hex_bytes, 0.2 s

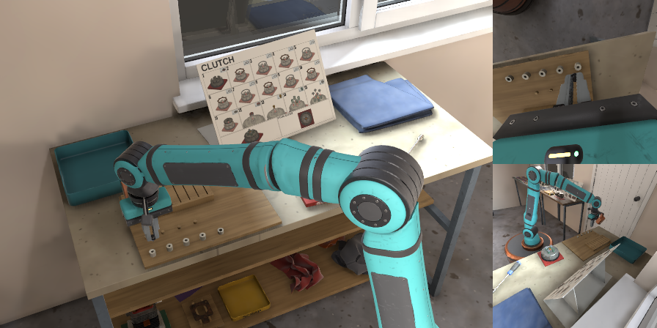R -258 1017 934, 0 100 0, -90 0 -43, 9. Camera 1103, -2 65 76, 100 2 0

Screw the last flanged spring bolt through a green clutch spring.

7EE5D67578008094E7FFF
